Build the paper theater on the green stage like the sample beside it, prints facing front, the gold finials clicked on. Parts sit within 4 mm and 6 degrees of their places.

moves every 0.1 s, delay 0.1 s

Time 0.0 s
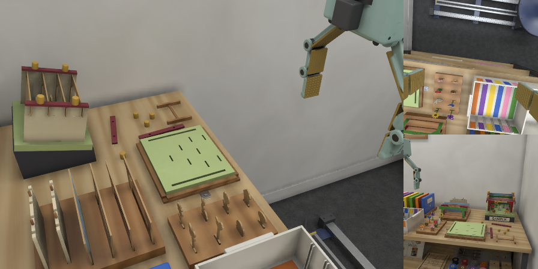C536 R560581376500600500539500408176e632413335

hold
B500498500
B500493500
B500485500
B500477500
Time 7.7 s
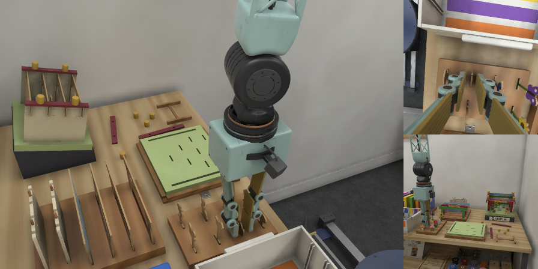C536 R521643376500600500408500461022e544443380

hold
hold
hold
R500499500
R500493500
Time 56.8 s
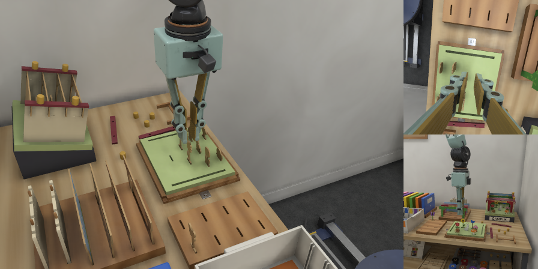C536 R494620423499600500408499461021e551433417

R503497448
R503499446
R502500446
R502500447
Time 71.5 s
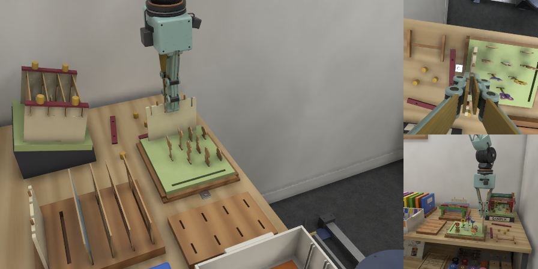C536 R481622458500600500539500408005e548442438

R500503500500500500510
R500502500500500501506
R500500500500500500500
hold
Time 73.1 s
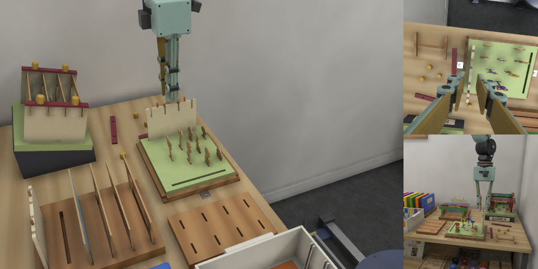C536 R481610457500600500535500406025e553435436

R478491469500515499500
R476494465500517500500
R475497463500518500500
R475500462499518500500
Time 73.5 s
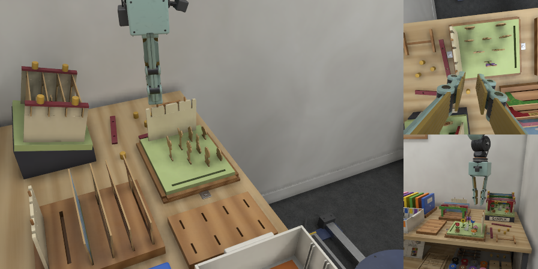C536 R471606443501600501512501401025e551435427

R474501462499518501500
R475501463499518501500
R475500462500518501500
R476500462500518501500
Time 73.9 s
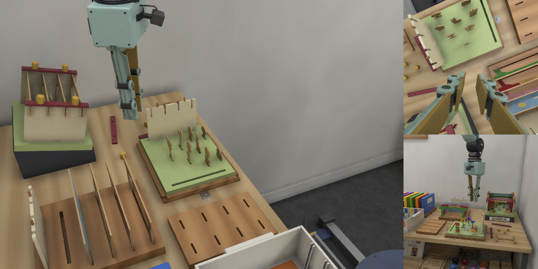C536 R462606429501600500487500401025e545440417

R475501462499518501500
R475501463499518501500
R475501463499517501500
R475501462499517502500
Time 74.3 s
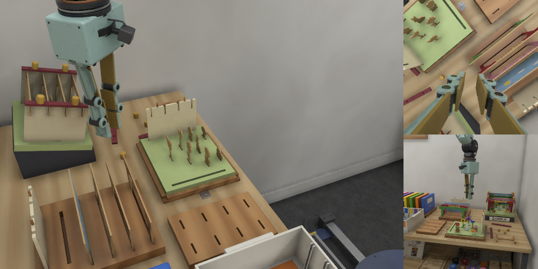C536 R450606410502600501457501410025e540446407

R475500463499518502500
R475500463499518501500
R474501462499517501500
R475501462500517501500
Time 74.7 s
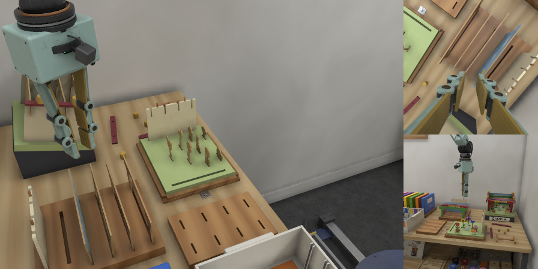C536 R439606394502600500434501425025e535454397

R475502462500518502500
R475504463499518502500
R476507465499517502500
R478511467499516501500
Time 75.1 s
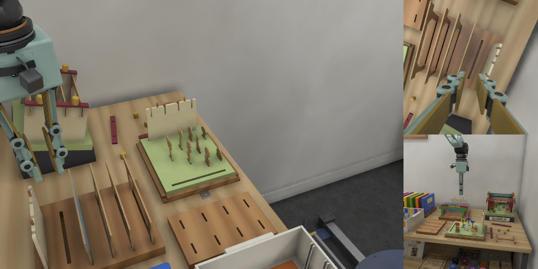C536 R429607379501600501418501443025e531464387

R484516476499513501500
R490522487499509502500
R496527495499504502500
R499530499
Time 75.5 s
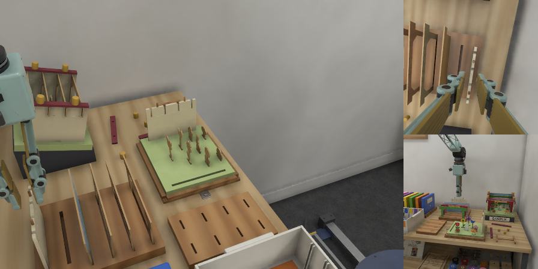C536 R422615368501600500408501461025e526477381

R500527501
R501519501
R501510500
hold
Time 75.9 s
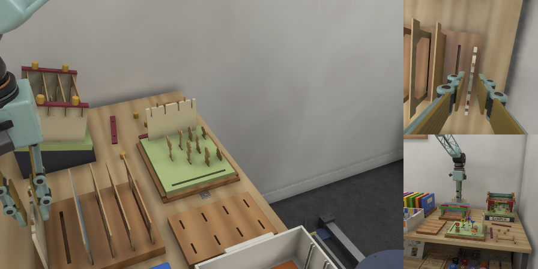C536 R422625368501600500408501461025e524483381

hold
hold
R499500500500500500475
hold
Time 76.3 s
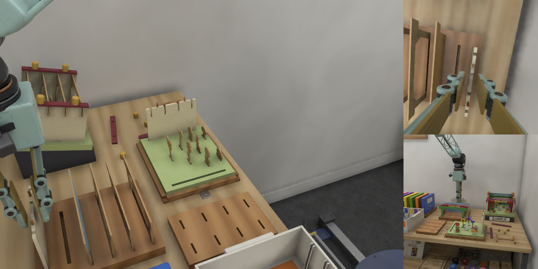C536 R422625368500600500408500461025e524483381

hold
hold
hold
hold
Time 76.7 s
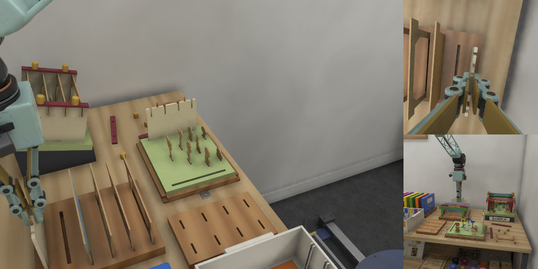C536 R422625368500600500408500461005e524483381

R500499500
R500493500
R500484500
R501474500
R501468501500499500500
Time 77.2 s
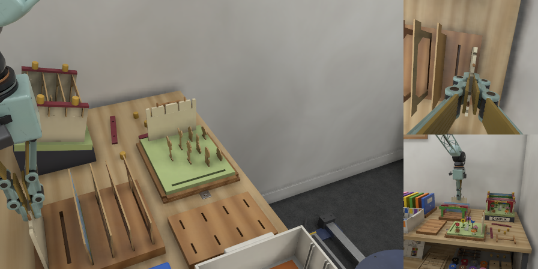C536 R422621368500600500408500461005e525481381

R502460502500494500500
R506457504500489499500
R515460509500485499500
R525468514500482499500
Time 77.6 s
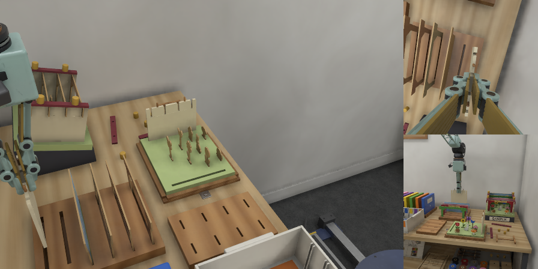C536 R424604369499600499413499450005e529469382

R533478519500481499500
R537486522501481498500
R539494524501482498500
R540499524501482498500
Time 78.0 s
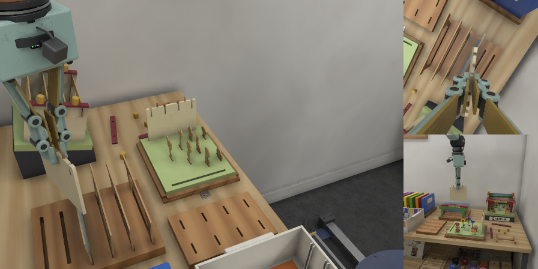C536 R438595378498600500431498428005e538450386

R540501524500481498500
R540502523501481497500
R540502524501482497500
R540502524501482498500
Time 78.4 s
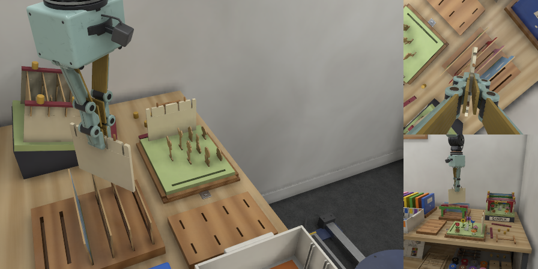C536 R456596388498600499454499411005e547437392

R540502524500481498500
R540502524501481498500
R539503524501481498500
R540503524501482498500
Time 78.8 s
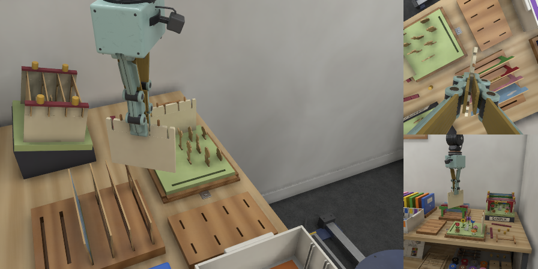C536 R473597399498600499482499402005e554427399

R539505524501482498500
R539509523501481498500
R536516521501481498500
R532524519500482498500
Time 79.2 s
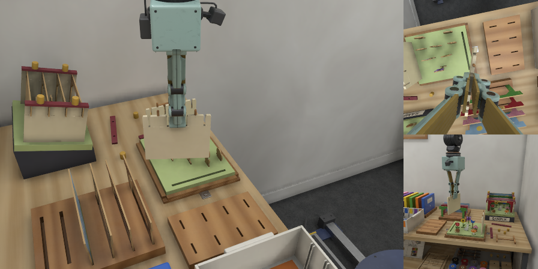C536 R490600409498600500511500401005e561420405

R524530515501483498500
R516533510501484498500
R507529504501489499500
R503521501501494500500
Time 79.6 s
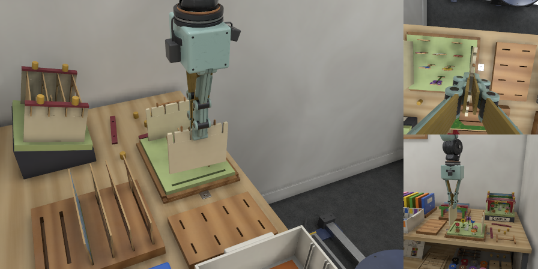C536 R500613415501600500535499406005e557424410

R501514500500497500500
R500510500
hold
R500501500
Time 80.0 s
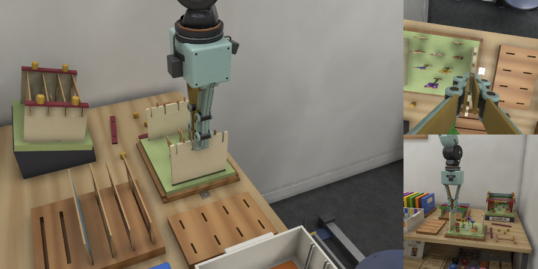C536 R500619415501600500539499408005e553429410

hold
hold
hold
R500501500
R500503499
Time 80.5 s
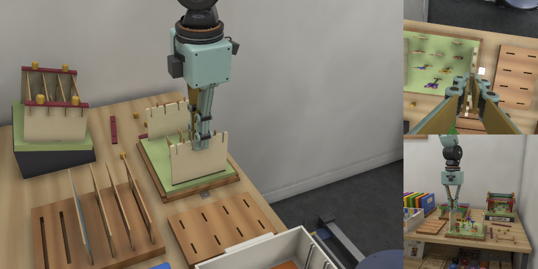C536 R500619415501600500539499408005e553429410

R500504499500500501500
R500505500
R500505500
R500505500
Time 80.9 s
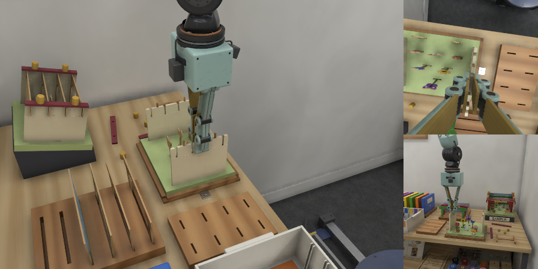C536 R500621415500600500539500408005e552430410

R500505500
R500504500500500500510
R500503500500500500506
hold
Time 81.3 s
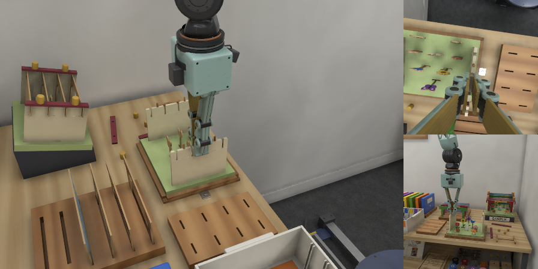C536 R500623415500600500539500408005e551432410

R500500500
hold
hold
hold
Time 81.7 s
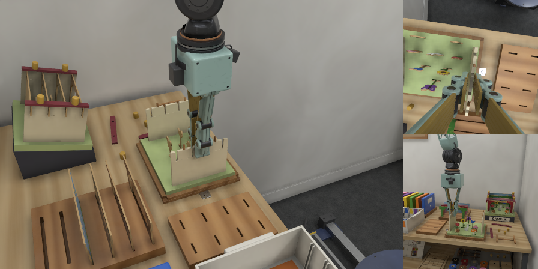C536 R500623415500600500539500408012e551432410

hold
R500489500
R500477500
R500471500500501500500
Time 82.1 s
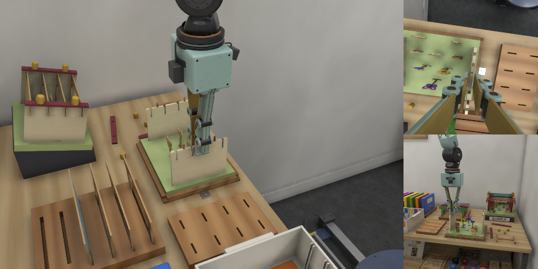C536 R500620415500600500539500408012e552431410

R499474499500503499511
R495481496500509499500
R492486492500515499500
R488493489500518500500
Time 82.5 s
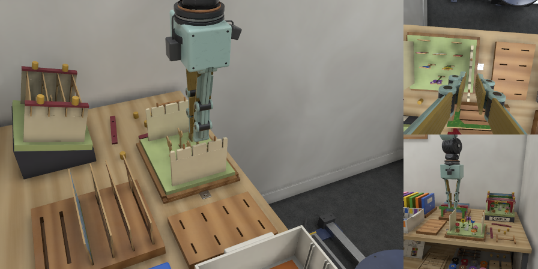C536 R499610414500600500530500405023e558423409

R487496487500518500500
R486498486500517500500
R486501486500518500500
R486502487500518500500
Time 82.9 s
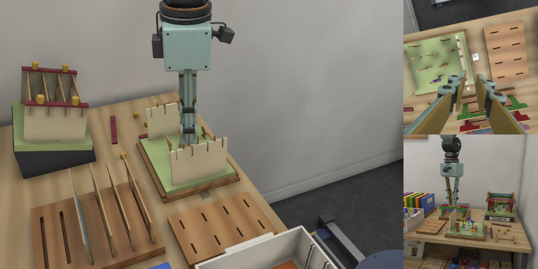C536 R493608408500600500502500400023e557424405

R487502487500517500500
R486502487499517501500
R486502487499518501500
R486502487500518501500
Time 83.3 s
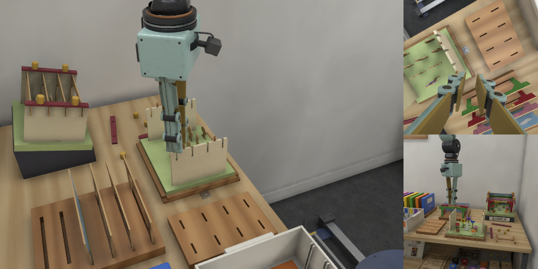C536 R487609402501600500475500403023e554427401

R487504486500517501500
R487504486500517501500
R486503487499518501500
R486504487499518500500
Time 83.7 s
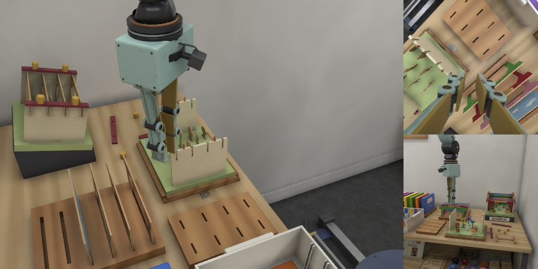C536 R481610396500600500450501414023e551431397

R487505487500517500500
R487506487500517501500
R487505487500518501500
R487506488500518501500
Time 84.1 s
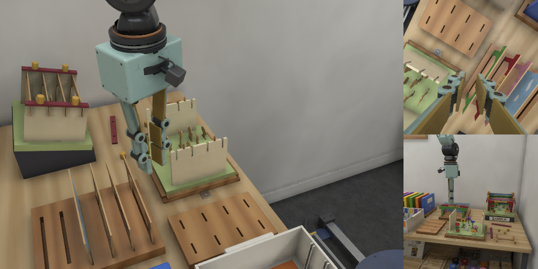C536 R475613390501600500428501430023e548435394

R487509488500517501500
R489512489499517501500
R491513491499517501500
R495518495500512501500
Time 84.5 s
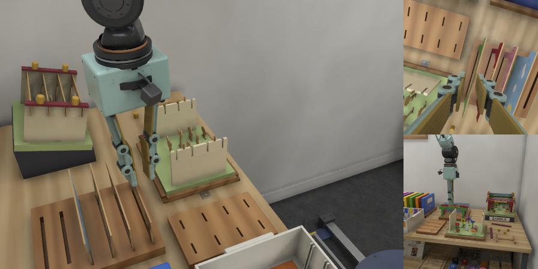C536 R470617385501600500412501452023e544440390

R498522498500507501500
R499521500
R500517500
R500509500
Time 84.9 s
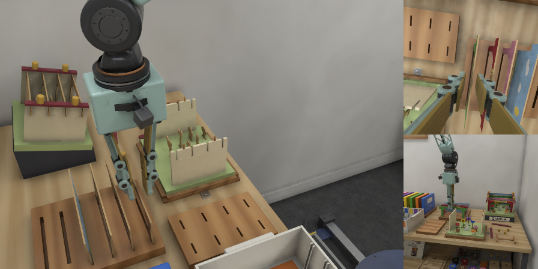C536 R469625384501600500408501461023e540446389

R501503500
hold
hold
R499500500500500500477
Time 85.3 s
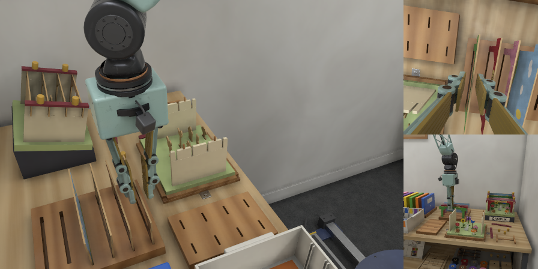C536 R469627384500600500408500461023e539448389

hold
hold
hold
hold
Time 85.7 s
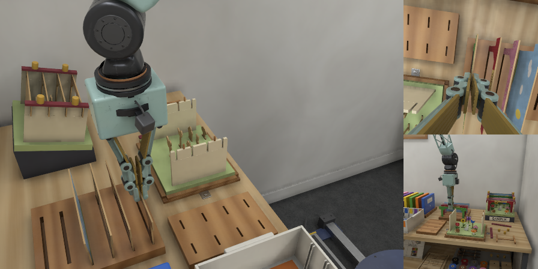C536 R469627384500600500408500461002e539448389

hold
R500498500
R500493500
R500486500
R500480500
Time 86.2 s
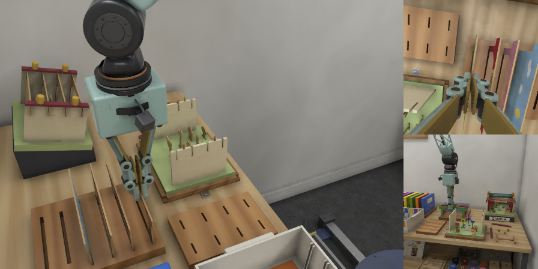C536 R469626384500600500408500461002e540447389

R501475501
R502468504500499500500
R503460508500497500500
R507458518500497499500
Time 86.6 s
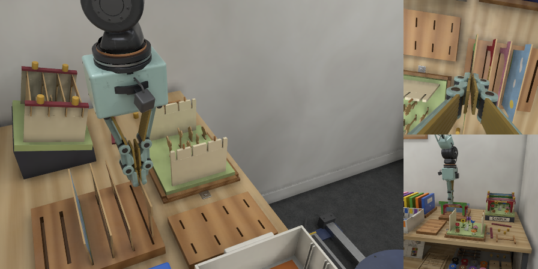C536 R469615385499600500408499460002e545439390

R511461527500497498500
R514466536500496498500
R516472541500496499500
R518478543500496499500
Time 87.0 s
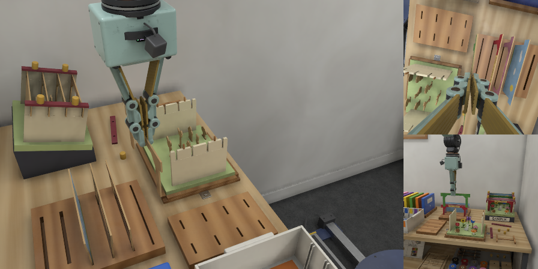C536 R474598396499600500411499455002e555427397

R518481545501497499500
R518485546501497498500
R518488546501496498500
R517495542501497499500
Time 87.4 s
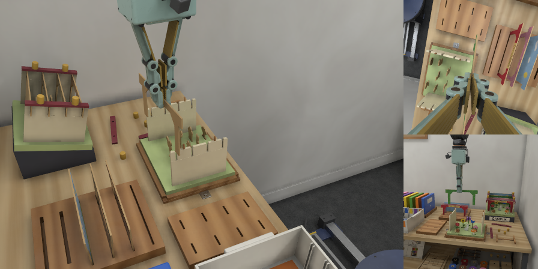C536 R481589415499600499413499451002e563418409

R515502535501497499500
R509511523
R505517513502499499500
R501518504
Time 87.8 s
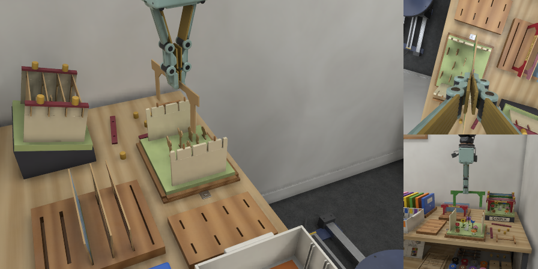C536 R488589431500600498415499447002e565417419

R500514501
R500507500
hold
hold
